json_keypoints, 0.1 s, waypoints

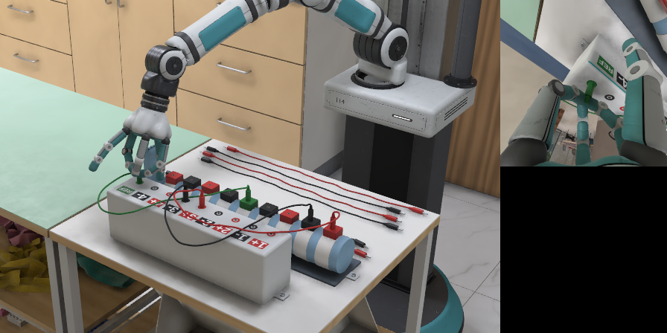R 824 -177 145, 44 0 -90, 22 97 10, 0, tips 0 -7 133, 90 -29 145, 4 5 135, -6 5 135, -90 -29 145. Base. Camera 1972 957 1006, -72 -52 -46, -59 81 1
{"arm": {"points": [771.4, -176.5, 253.0, 821.5, -186.8, 144.0, 826.0, -167.4, 146.0], "thumb": [0.0, -6.6, 133.0], "index": [90.0, -29.3, 145.0], "middle": [4.3, 5.1, 135.2], "ring": [-5.9, 5.4, 134.8], "little": [-89.8, -29.1, 145.0]}, "base": [0.0, 0.0, 0.000]}

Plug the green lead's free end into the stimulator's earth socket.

{"arm": {"points": [769.2, -176.3, 236.1, 819.2, -186.1, 127.0, 823.7, -166.7, 129.1], "thumb": [0.0, 2.7, 126.3], "index": [89.9, -29.0, 144.8], "middle": [-2.1, -2.3, 129.6], "ring": [1.6, -1.5, 129.2], "little": [-89.5, -29.0, 145.2]}, "base": [-0.4, 0.1, 0.000]}
